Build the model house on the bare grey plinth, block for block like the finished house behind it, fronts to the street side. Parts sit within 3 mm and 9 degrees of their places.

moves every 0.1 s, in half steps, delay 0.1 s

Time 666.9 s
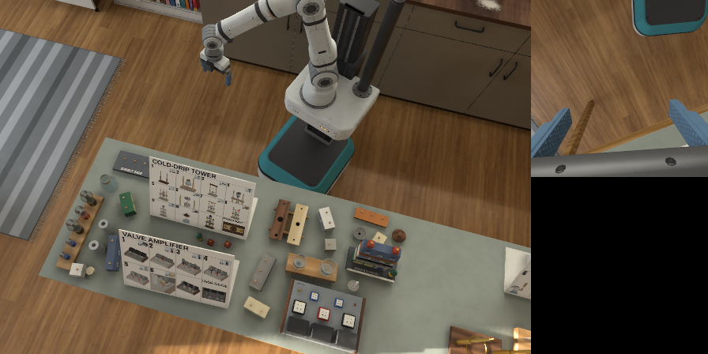C566 R462856518500600500580500440110e544757522

hold
R500494500
R500482500e500482500
R500464500e500464500
R500452500e502454499
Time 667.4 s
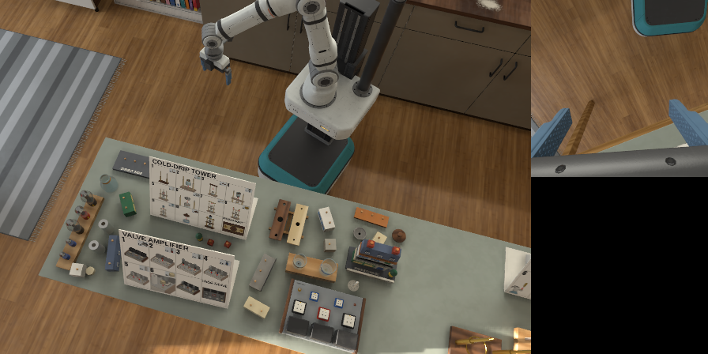C566 R462852518500600500580500440110e545753522

R500448500e503456500
R500452500e503458500
R500458500e500460500
R500460500e500460500
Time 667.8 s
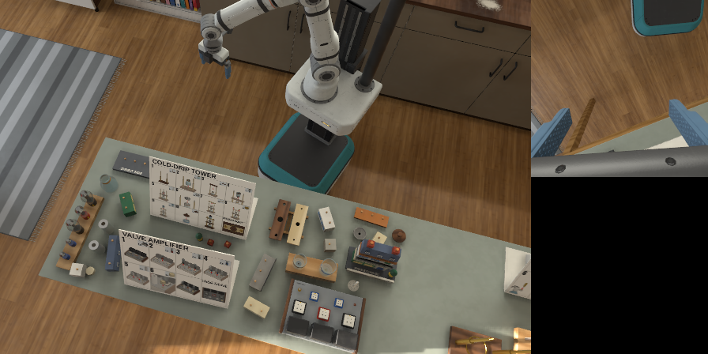C566 R462842518500600500580500440110e545744522

R500468500e497460500
R500482500e494470499
R500496500
hold
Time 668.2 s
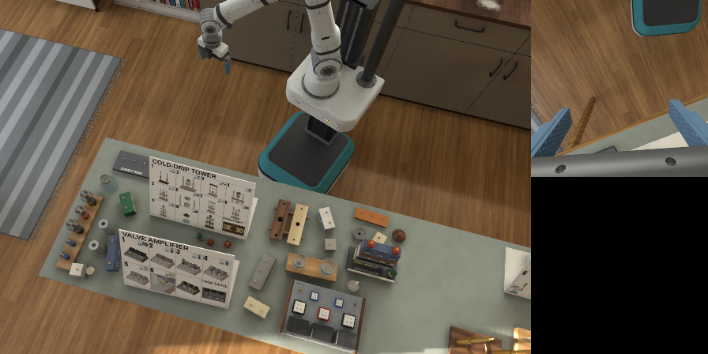C566 R462838518500600500580500440110e544738522

hold
hold
hold
B502500496
B507500487
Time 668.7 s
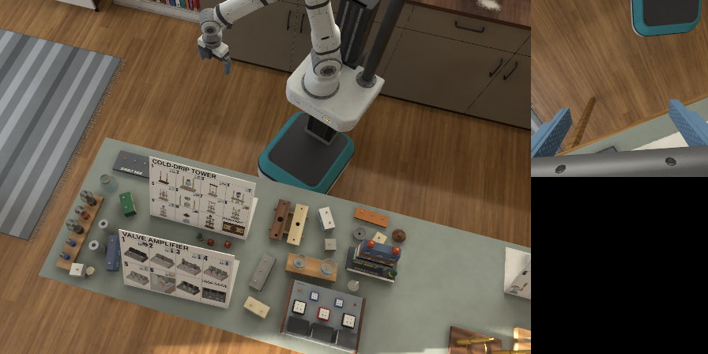C566 R462838518500600500580500440110e544738522

B512500473
R497502500 B518500458
B523499445
B529498430
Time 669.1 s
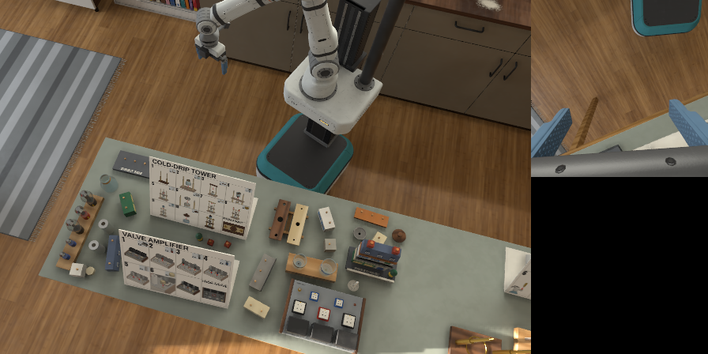C566 R457838520500600500577500436110e539738519

R498500501 B533498418
B537497408
B539495396
R499500501 B542494390
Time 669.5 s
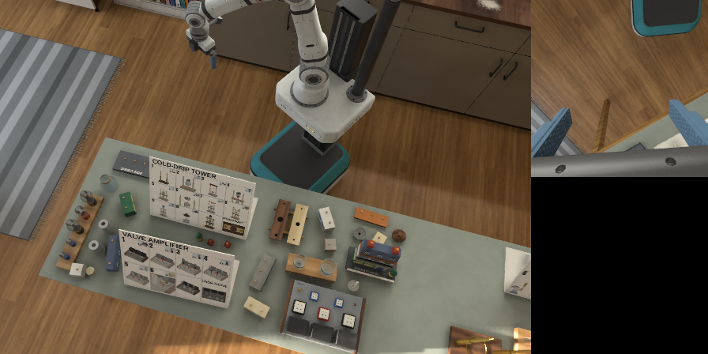C566 R446837532500600500563500422110e527738516

R496502502 B542493389
R500500500500502500500 B542493386
B542489391
B541488403
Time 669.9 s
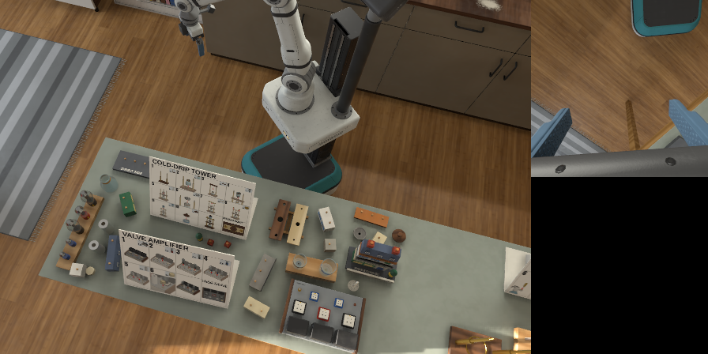C566 R439837550500600500542500409110e511738516

B536490413
B532489423
R505496497 B530484442
B526484454
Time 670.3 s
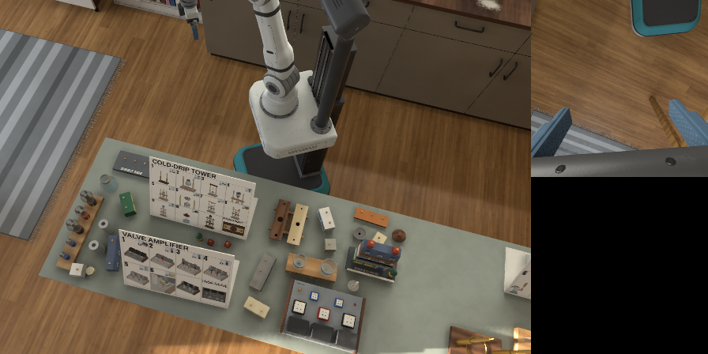C566 R436837571500600500517500401110e499738518

R498502500 B519486461
B515483476
R498500500500498500500 B509481489
hold
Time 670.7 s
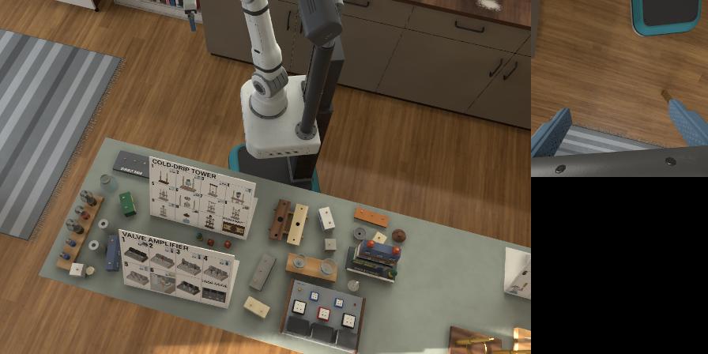C566 R435838579500600500507500400110e493738519

hold
R504498498
hold
hold
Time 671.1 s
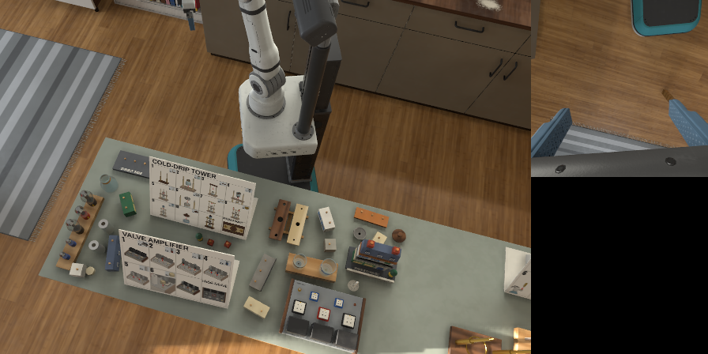C566 R435838578500600500508500400110e493738519

hold
hold
hold
hold
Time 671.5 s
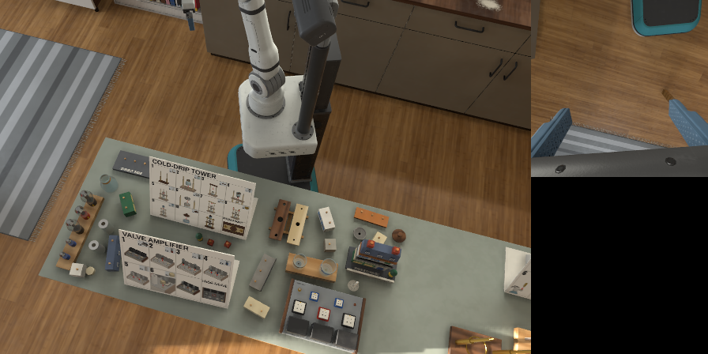C566 R435838578500600500508500400110e493738519

R500498500
hold
R500500500 B500500501
B502500507
B503500515
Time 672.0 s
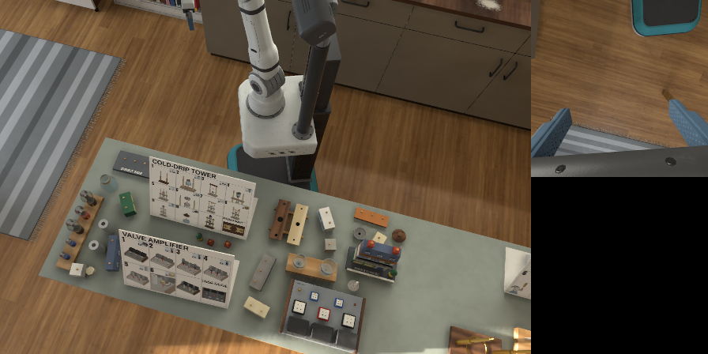C566 R434838578500600500508500400110e492738519

B504500526
B507501539
R496500498 B511501551
B514501563
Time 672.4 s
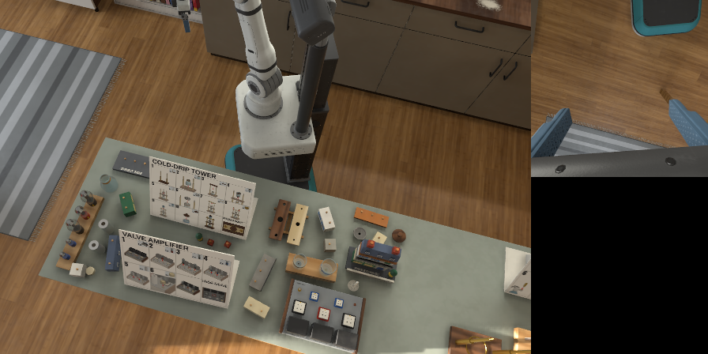C566 R426838572500600500513500401110e487738516

B518502576
R500500498 B520502588
R499500496 B523503599
B524503608
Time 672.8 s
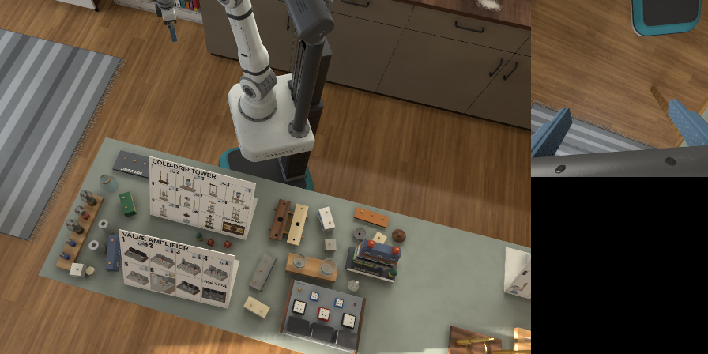C566 R409838555500600500527500404110e478738510

B526505617
R499500497500498500500 B527506620
B526505622
B527507624
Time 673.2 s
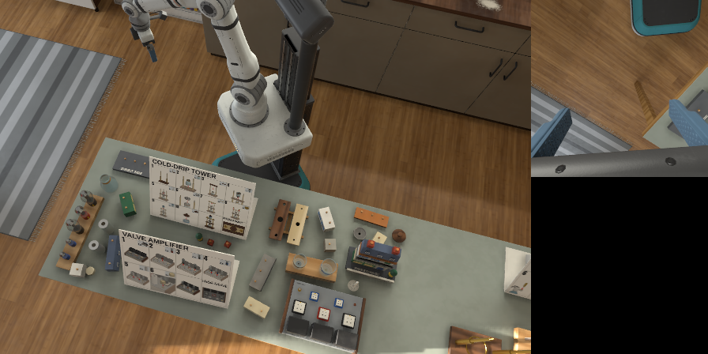C566 R390838528500600500547500412110e466738497

R501500503 B529511617
B528510607
B525507603
R501500518 B529513591
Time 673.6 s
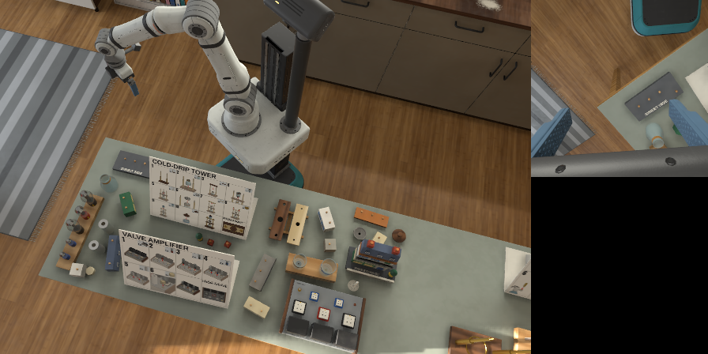C566 R375838486500600500572500431110e457738478

B528515580
B522508569
R496500524 B521511564
R499500507 B520516552
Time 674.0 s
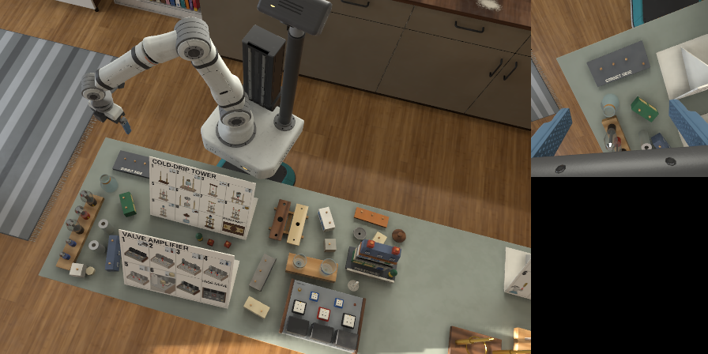C566 R371838448500600499587499451110e453738459

B516514555
R499500507500502500500 B513514554
R494500513 B513518542
B511519538
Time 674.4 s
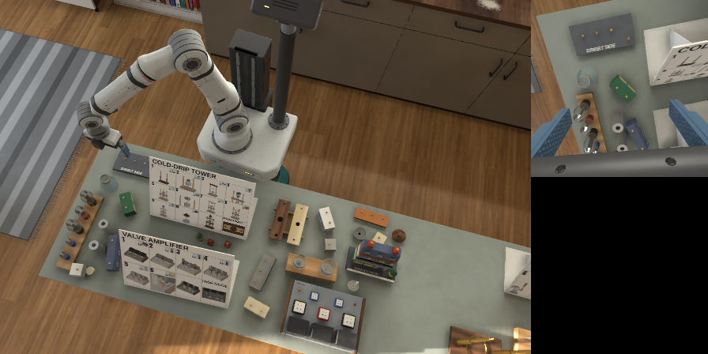C566 R373838422501600500594499465110e452738447

B507517533
R493500512 B506519526
B504521515
B501520510
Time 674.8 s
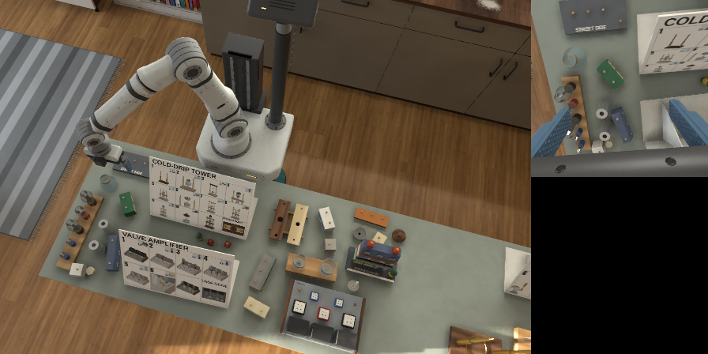C566 R376838408500600500596500473110e452738442

hold
R499498506
hold
hold
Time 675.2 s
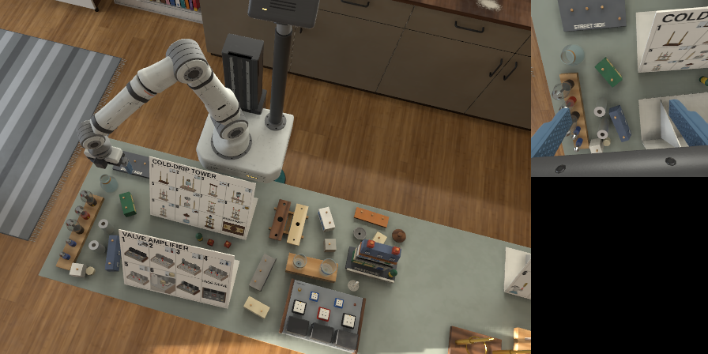C566 R377838407500600500596500474110e452738442

hold
hold
hold
hold
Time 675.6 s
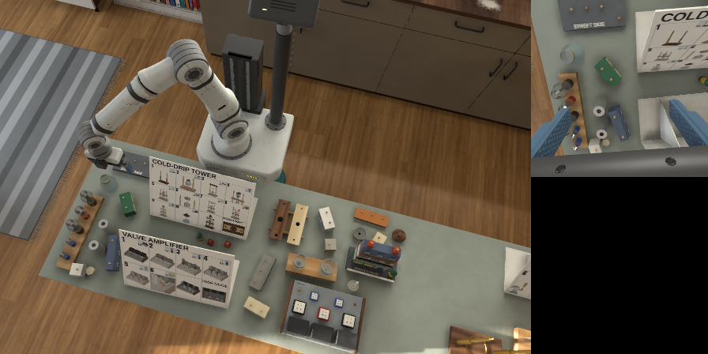C566 R377838407500600500596500474110e452738442

hold
hold
R496522499500496500495 B500500500
R489550498500492500482
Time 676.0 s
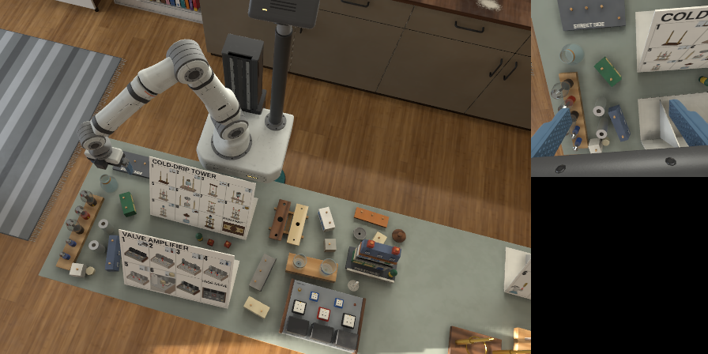C566 R377838407500600500597500474110e451739442

R482586500500482500500
R477612499500474500477
R475628500500466500500
R475632500500462500482
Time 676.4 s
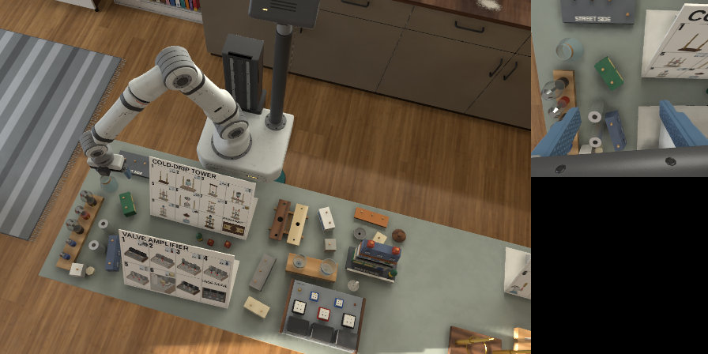C566 R373858407501600500599499489080e437744436

R477634499500460502500
R477632499499460502500
R481630498499462502500
R484622500500468502500
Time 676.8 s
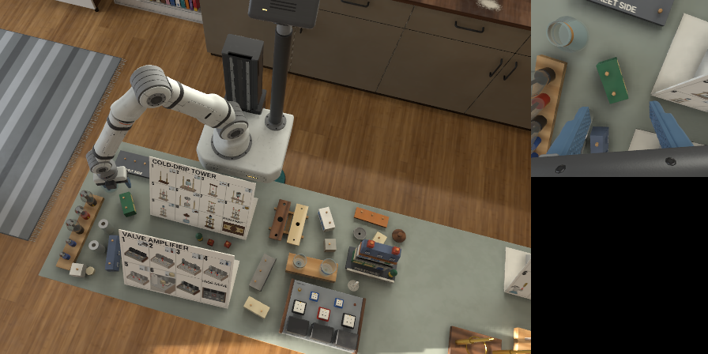C566 R368886407501600500598499518066e418757428

R490598500500478502500
R496566501500488500500
R498532500
hold
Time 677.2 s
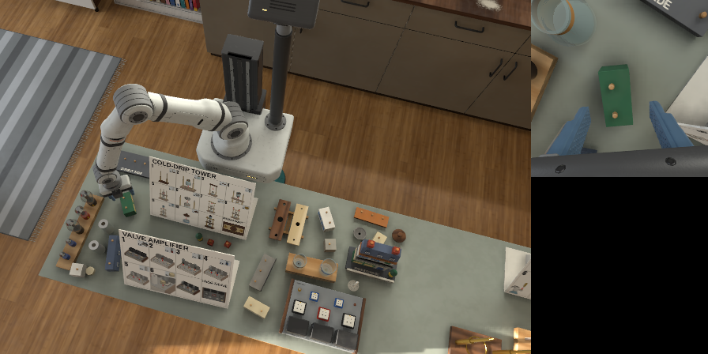C566 R366905407501600501595499532066e408767425

R500500500
hold
R500502500500500500495
R499510494
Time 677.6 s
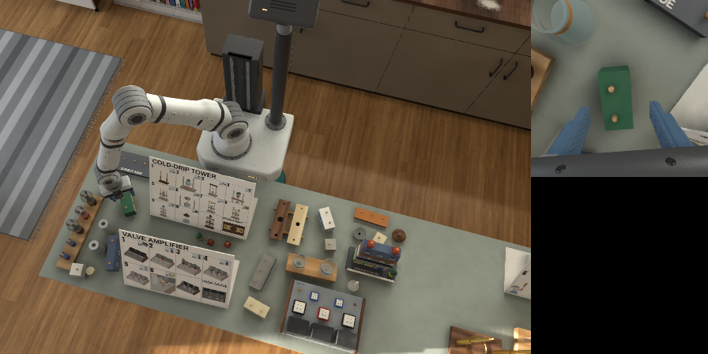C566 R366905407500600500595500532066e408767424

R499524488498500500496
R499544488
R500558492
R499556496
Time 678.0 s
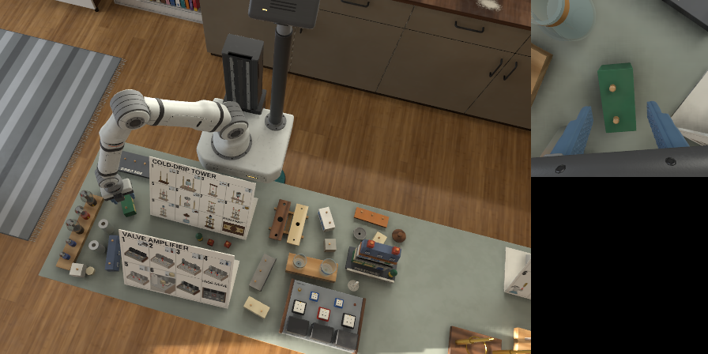C566 R365912405500600500595500532061e404773421

R500544500500498502497
R500530502
R500520500500500500460
R500512500500502500460
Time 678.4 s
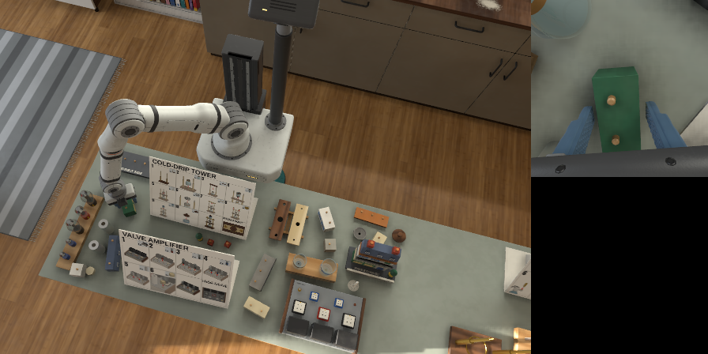C566 R365921404500600500595500533054e400779420

R500506500500500500460
R502502501500500500490
R502502501500500500490
R500502502500500500490
hold
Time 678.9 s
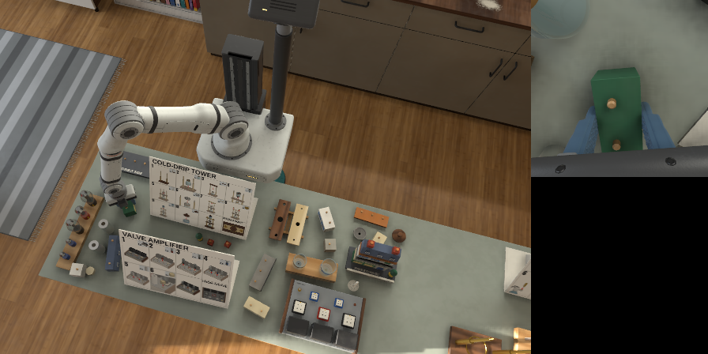C566 R365922404500600500595500532043e400779420

hold
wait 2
R502482500500506500500
R500460502500516500500
R500434508500542500500
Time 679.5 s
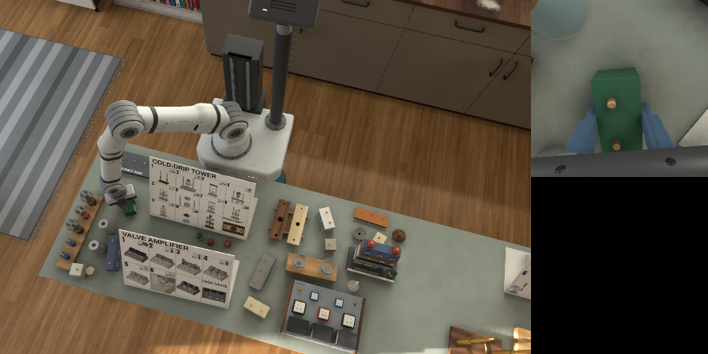C566 R365918404500600500596500527043e402776420

R498420517500568500500
R498420525500584500500
R497430532500590500500
R496440536500592500500
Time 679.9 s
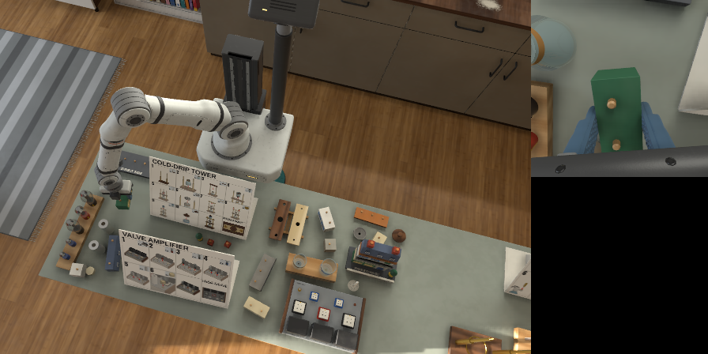C566 R365904409499600500598501478043e410765427

R497448540500594498500
R498452544500592498500
R497452546500592500500
R496454550500592500500
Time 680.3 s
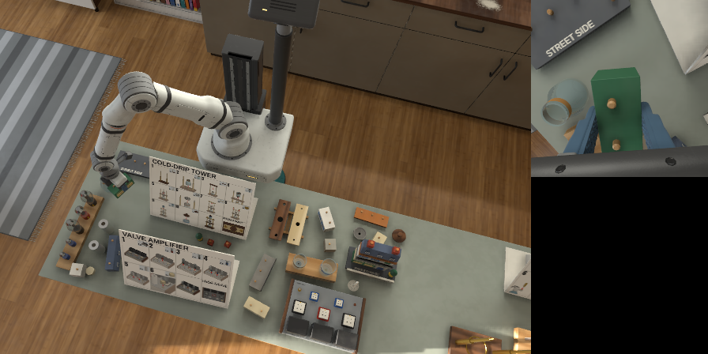C566 R364893417500600500562500421043e415757434

R497462554500592500500
R496486559500588500500
R495510557500580500500
R497530538500562500500
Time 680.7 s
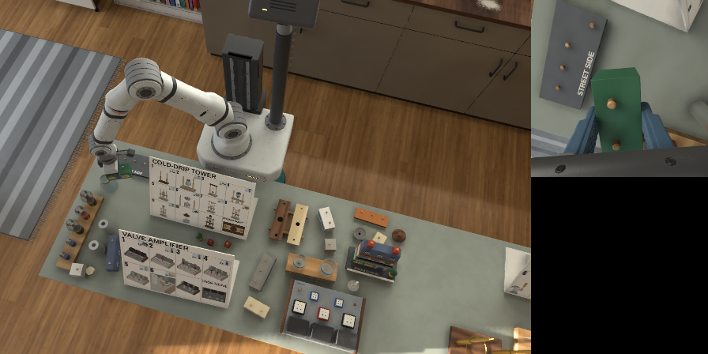C566 R364887429500600500500500400043e417755441

R500538516500542500500
R501526504500520500500
R500508500500506500500
hold
